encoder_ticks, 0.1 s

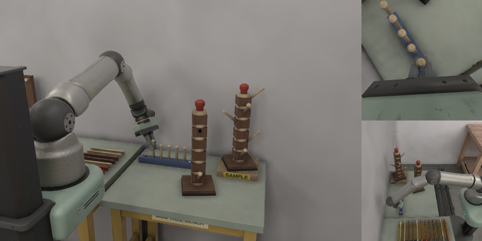R joints -1 71 5 63 -32 67 -40, 644 -61 799, -24 -44 -87, -88 48 0, 10. Torso joints 572. Base. Camera -635 -524 1391, 92 24 -32, 25 -97 1
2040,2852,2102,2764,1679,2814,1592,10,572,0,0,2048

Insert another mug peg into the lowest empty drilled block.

2047,2801,2101,2838,1675,2786,1595,0,572,0,0,2048
